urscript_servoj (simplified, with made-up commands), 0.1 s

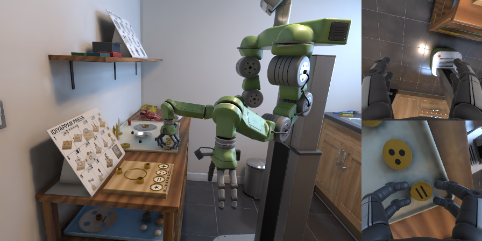R joints 8 -14 68 42 141 118 -16, 498 -256 864, 0 1 -100, -85 53 1, 46, tips 18 -31 130, 18 30 131, -18 30 131, -18 -30 131. L joints 35 -40 90 65 64 -153 119, 356 392 987, 0 0 -100, 0 -100 0, 126, tips 18 74 147, 18 -74 147, -18 -74 147, -18 74 147. Torso joints 769. Base. Camera 552 999 1378, -10 -96 -26, -100 9 4
right: servoj([0.1445, -0.2530, 1.1863, 0.7393, 2.4527, 2.0632, -0.2834])
right: rq_move(163)
right: set_thumb([0.018, -0.031, 0.130])
right: set_index([0.018, 0.030, 0.131])
right: set_middle([-0.018, 0.030, 0.131])
right: set_ring([-0.018, -0.030, 0.131])
left: servoj([0.6141, -0.6941, 1.5628, 1.1342, 1.1225, -2.6701, 2.0789])
left: rq_move(0)
left: set_thumb([0.018, 0.074, 0.147])
left: set_index([0.018, -0.074, 0.147])
left: set_middle([-0.018, -0.074, 0.147])
left: set_ring([-0.018, 0.074, 0.147])
set_torso([0.769])
set_base([0.000, 0.000, 0.0000])

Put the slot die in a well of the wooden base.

right: rq_move(191)
right: set_thumb([0.018, -0.021, 0.130])
right: set_index([0.018, 0.021, 0.131])
right: set_middle([-0.018, 0.021, 0.131])
right: set_ring([-0.018, -0.021, 0.131])
left: servoj([0.6135, -0.6933, 1.5626, 1.1333, 1.1222, -2.6700, 2.0793])
set_base([0.000, 0.000, 0.0001])
